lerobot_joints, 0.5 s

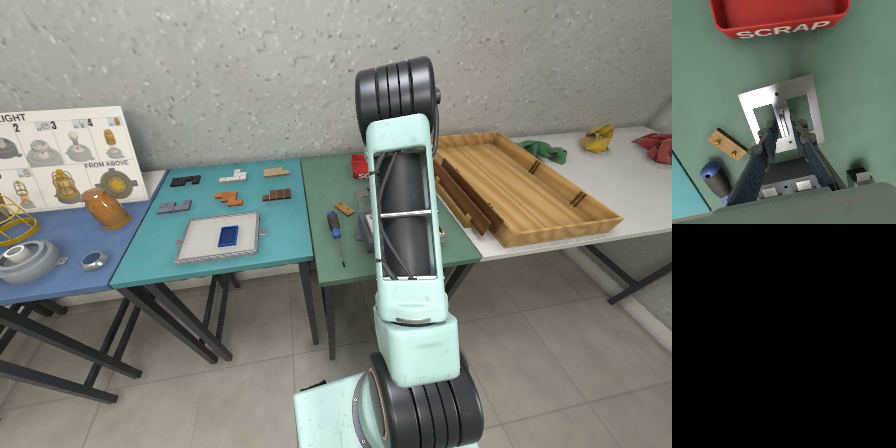R joints 6 41 -20 76 14 65 -23, 586 -187 40, 0 0 -100, -8 -100 0, 25. Torso joints 262. Base. Camera -2 114 550, 68 -18 -71, -26 -97 0
{"j1.pos": 6.3, "j2.pos": 41.3, "j3.pos": -20.0, "j4.pos": 75.8, "j5.pos": 14.1, "j6.pos": 65.4, "j7.pos": -22.8, "grip.pos": 18, "t1.pos": 261.7, "forward.pos": 0.0, "left.pos": 0.0, "turn_left.pos": 0.0}

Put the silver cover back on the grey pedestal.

{"j1.pos": 6.3, "j2.pos": 41.5, "j3.pos": -19.9, "j4.pos": 76.1, "j5.pos": 14.2, "j6.pos": 64.9, "j7.pos": -22.8, "grip.pos": 0, "t1.pos": 261.7, "forward.pos": 0.0, "left.pos": 0.0, "turn_left.pos": 0.0}
